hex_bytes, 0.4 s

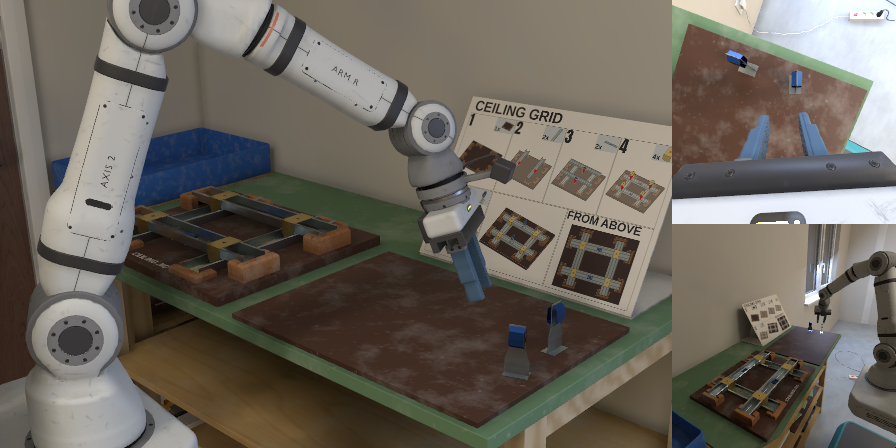R 173 500 1172, 32 94 -12, -35 0 -94, 34. Camera 1471, -1 33 94, 100 3 0

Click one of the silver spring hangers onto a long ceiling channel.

9C48E09137B07F48BFB18
